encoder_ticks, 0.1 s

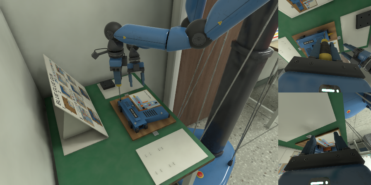R joints 28 -6 82 28 -87 -112, 366 -247 827, 9 49 -87, -98 18 0, 60. L joints -40 33 59 0 -92 -162, 501 -136 964, 0 0 -100, -38 -93 0, 30. Torso joints 832. Base. Camera 660 542 1432, -28 -73 -62, -93 37 -1
2366,1985,2980,2372,1060,777,60,1593,2425,2720,2045,1000,203,30,832,0,0,2048

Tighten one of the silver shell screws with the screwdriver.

2366,1984,2981,2372,1060,777,60,1593,2427,2726,2045,991,405,0,832,0,0,2048
